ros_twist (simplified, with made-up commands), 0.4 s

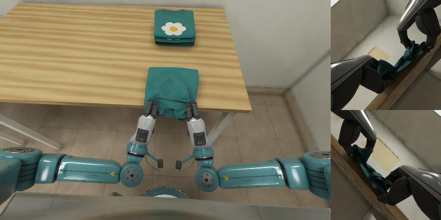R 445 -73 800, 94 7 -33, 32 19 93, 26, tips 16 28 124, 22 69 126, 4 68 125. L 446 61 804, 94 -8 -33, -31 18 -93, 5, tips 17 -44 119, 22 -64 124, 4 -64 123. Base. Camera 168 3 1267, 51 2 -86, 5 -100 0

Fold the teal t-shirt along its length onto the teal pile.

right_twist: {linear: {x: 0.000, y: 0.001, z: 0.010}, angular: {x: -0.01, y: 0.26, z: 0.00}}
right_gripper: {position: 0.015}
right_thumb: {thumb_x: -0.004, thumb_y: -0.014, thumb_z: 0.007}
right_index: {index_x: 0.001, index_y: 0.000, index_z: 0.007}
right_middle: {middle_x: 0.000, middle_y: -0.007, middle_z: 0.004}
left_twist: {linear: {x: 0.000, y: -0.001, z: 0.013}, angular: {x: 0.01, y: 0.24, z: 0.00}}
left_gripper: {position: 0.000}
left_thumb: {thumb_x: 0.000, thumb_y: -0.008, thumb_z: -0.003}
left_index: {index_x: -0.002, index_y: 0.008, index_z: -0.001}
left_middle: {middle_x: 0.000, middle_y: 0.010, middle_z: 0.001}
cmd_vel: {linear: {x: 0.000, y: 0.000}, angular: {z: 0.000}}
